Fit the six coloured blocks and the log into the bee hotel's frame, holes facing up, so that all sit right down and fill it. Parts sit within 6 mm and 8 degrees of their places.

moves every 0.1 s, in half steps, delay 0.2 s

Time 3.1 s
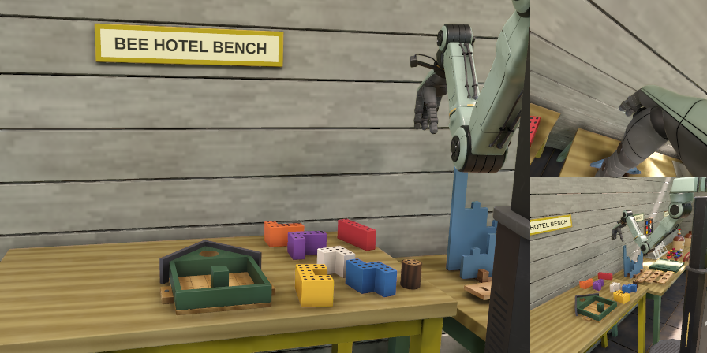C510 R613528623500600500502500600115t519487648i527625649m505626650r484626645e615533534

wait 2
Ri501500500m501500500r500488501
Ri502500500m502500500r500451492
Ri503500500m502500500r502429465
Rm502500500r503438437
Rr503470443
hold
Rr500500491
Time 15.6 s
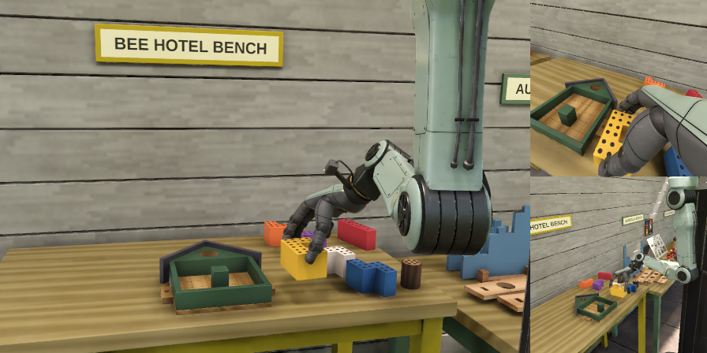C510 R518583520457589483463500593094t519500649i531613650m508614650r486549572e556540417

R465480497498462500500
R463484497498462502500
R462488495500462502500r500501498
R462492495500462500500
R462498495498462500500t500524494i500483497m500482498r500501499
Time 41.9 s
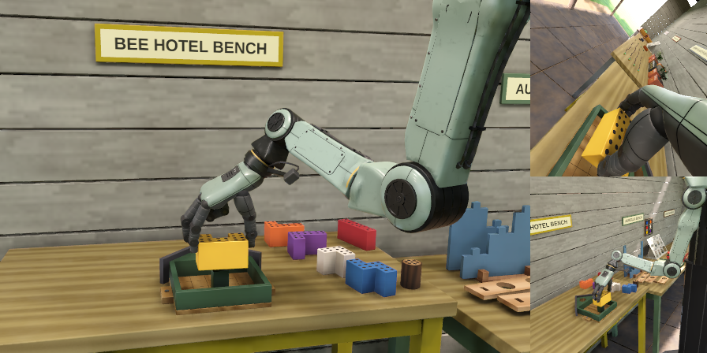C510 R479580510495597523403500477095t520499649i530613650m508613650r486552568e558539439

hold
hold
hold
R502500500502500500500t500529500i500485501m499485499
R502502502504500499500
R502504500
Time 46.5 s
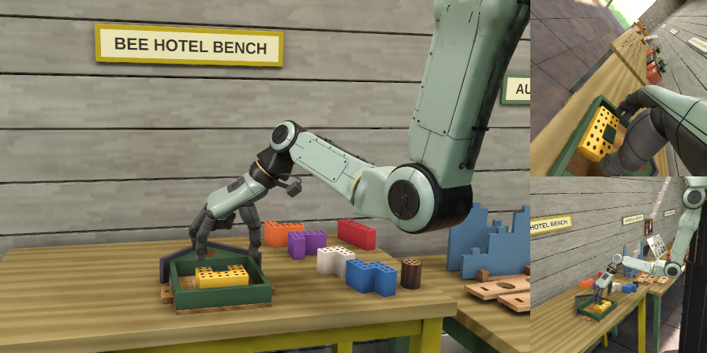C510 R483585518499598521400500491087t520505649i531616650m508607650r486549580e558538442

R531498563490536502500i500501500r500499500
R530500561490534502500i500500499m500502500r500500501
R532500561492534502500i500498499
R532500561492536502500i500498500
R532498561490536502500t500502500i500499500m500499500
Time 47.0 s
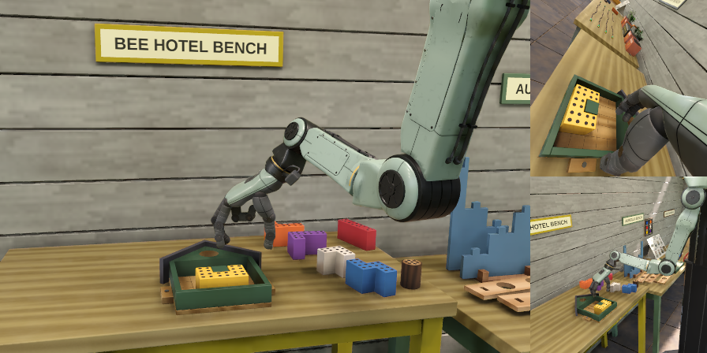C510 R491585533503599511402500521081t520507649i531610650m508605650r486548580e557537448

R532498561491534504500t500511500i500494501m500494500r500500497
R532498561493534505500t500499500i500499500m500501500r501500500
R532500561493534505500t500500499i500499500m500501500r500500501
R532500561493534505500t500494500m500504500r500500501
R534502561493536505500m500501500
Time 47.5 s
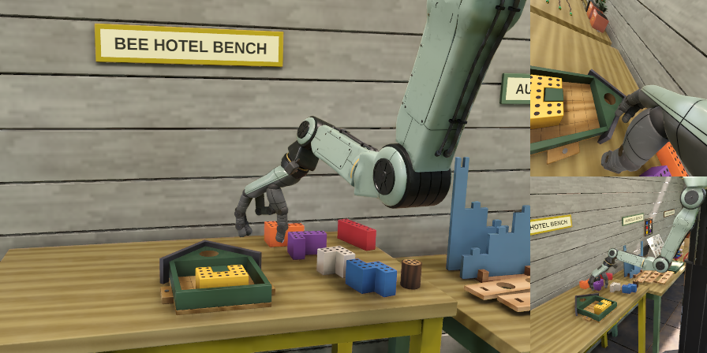C510 R501585551500600499417501556074t520511649i531605650m508603650r487548579e557533459

R534502559493536507500t500498500
R534502559495534507500
R534504559495534507500
R532504559496536509500
R534506561498536509500
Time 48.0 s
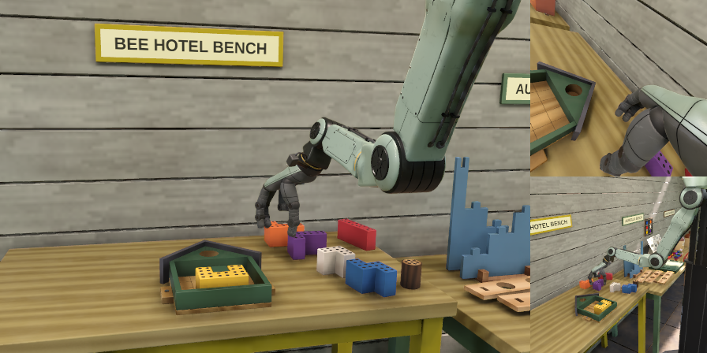C510 R511586568492599493440501580080t519507649i531606650m508606650r487548579e558529469

R534508561498534509500
R534508559498534509500
R533512553498534509500
R524516542499526506500
R518516529501518504500
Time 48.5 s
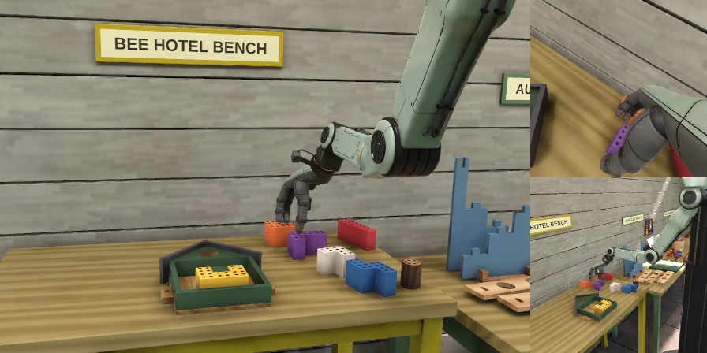C510 R520588585480598493471501596080t519507649i531606650m508606650r487548579e560524478

R509512515502510502500
hold
hold
hold
hold
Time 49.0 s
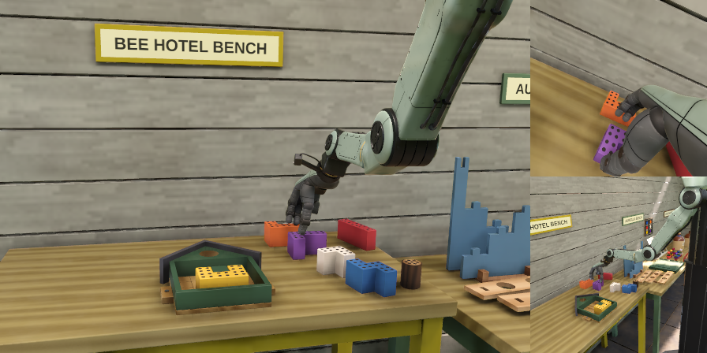C510 R523591591477597495482500598080t519507649i531606650m508606650r487548579e560522481

hold
R500518500
R502534500t500502500i500499500m500498500
R502534498500502502500t500505500i500496500m500495500
R500524498t500505500
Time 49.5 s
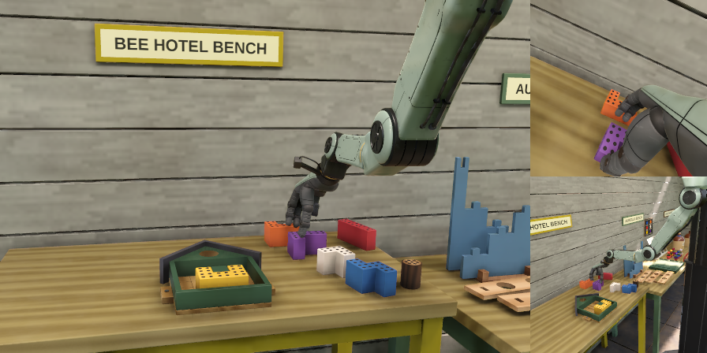C510 R523595591477597496482500598080t519507649i531606650m508605650r487548579e560521481

R500514500500500500500t500505500i500496500m500495500
R500506500t500504500i500496500m500495500
Rt500504500i500496500m500495500
Rt500504500i500496500m500495500
Rt500499500i500496500m500501500
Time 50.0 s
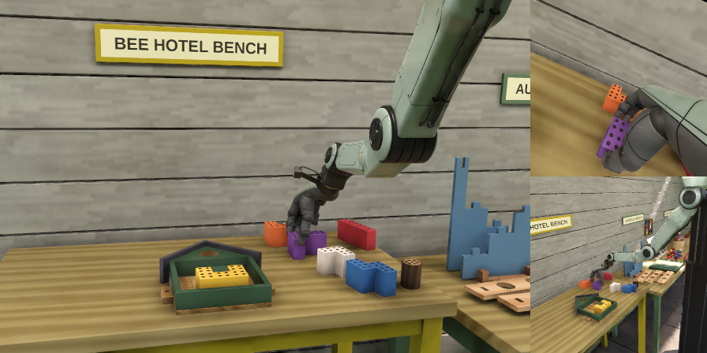C510 R523599590476597496483500598066t520513649i531599650m508598650r487548579e560521482

Ri500495500m500501500
Ri500495500
Rt500511499m500494499r500500499
R500496500t501524498i499492499m500488498r500500496
R497476496500502500500t502533495i499488498m500485497
R494452489500508500500t502530495i499487498r500500496
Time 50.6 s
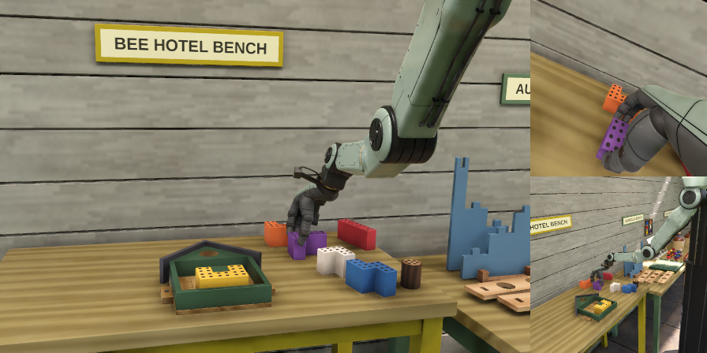C510 R523599590476597496483500598063t519514649i531595650m508596650r487548579e560521482

R487442476500516500500t502531494i499484497m499483496r500500497
R483442467500522500500r500500497
R478446459500526500500r500501497
R473454454500530500500
R472464448500534500500t503531494m500484496r500501497
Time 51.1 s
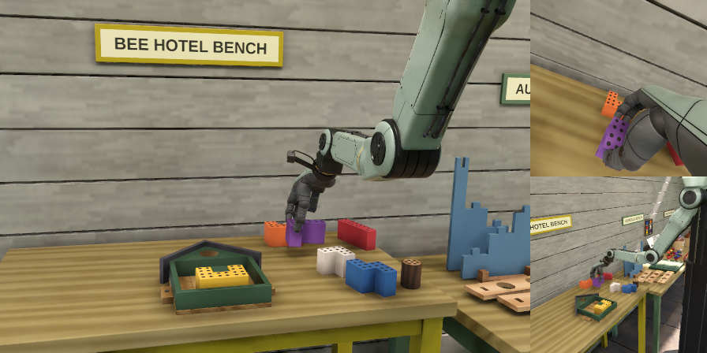C510 R520586585476597499497500600061t519516649i531595650m508596650r487549573e558528470

R471472446500536500500
R469476447498536498500r500501497
R470482449498534498500
R470488449500534500500
R470492449500536500500i499484498r500501499
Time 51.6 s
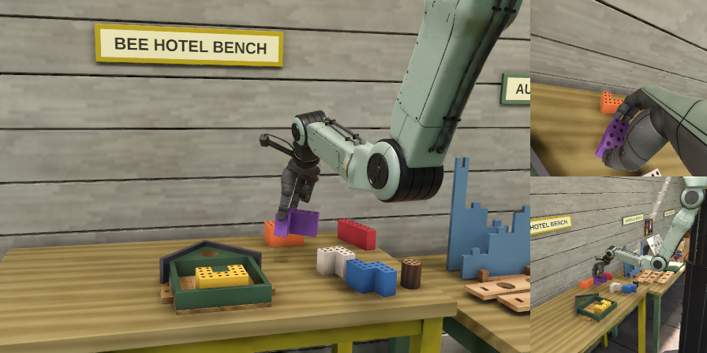C510 R512577571477597507530500596061t520516649i531595650m508596650r487550569e554533457

R469496447498536498500
R469498447498536498500
R470500449500534500500
R470500449500534500500
R470500449498536498500
